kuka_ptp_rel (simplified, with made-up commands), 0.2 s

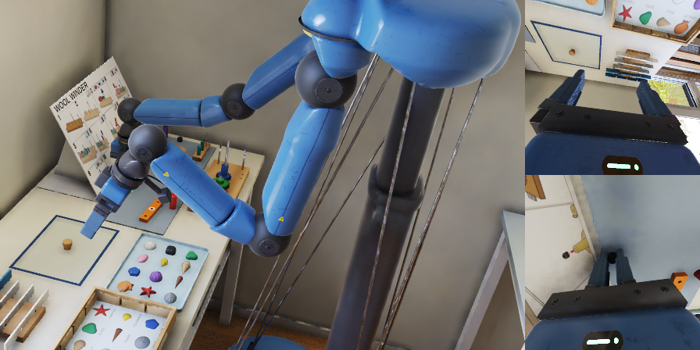R joints 2 34 44 0 -77 -92, 613 -233 19, 0 0 -100, -100 0 0, 17. L joints 13 2 129 6 -106 -10, 482 285 248, 43 0 -90, 0 100 0, 94. Torso joints 706. Base. Camera 31 1371 1071, 10 -86 -50, -97 -20 15

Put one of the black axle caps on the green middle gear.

R: PTP_REL {A1 0.31, A2 -4.33, A3 11.91, A4 0.00, A5 -7.54, A6 0.69}
R: GRIP(0.0)
L: PTP_REL {A1 0.02, A2 -0.08, A3 0.17, A4 0.02, A5 -0.04, A6 -0.01}
